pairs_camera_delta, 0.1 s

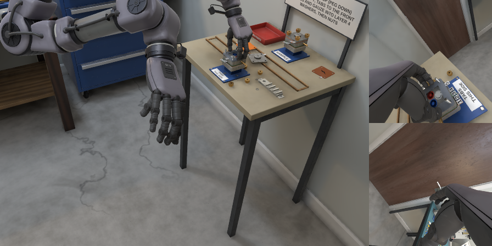R -58 4 757, -38 87 31, 56 49 -67, 96, tips 15 -12 123, 26 105 124, 5 106 125, -16 106 122, -40 102 103. L 201 -281 1391, -3 75 66, -48 -59 65, 52, tips 14 -14 124, 24 -80 125, 5 -83 125, -12 -43 55, -28 -40 51. Base. Camera 797, 3 -75 -66

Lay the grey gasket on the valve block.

R: position x=+0 y=+0 z=+0 | L: position x=+0 y=+0 z=+0 grip=+2 thumb thumb_x=+1 thumb_y=+4 thumb_z=+0 index index_x=+1 index_y=-5 index_z=+0 middle middle_x=+0 middle_y=-3 middle_z=+0 ring ring_x=+0 ring_y=+3 ring_z=+6 little little_x=+1 little_y=+3 little_z=+6 | base forward=+0 left=+0 turn_left=+0.0
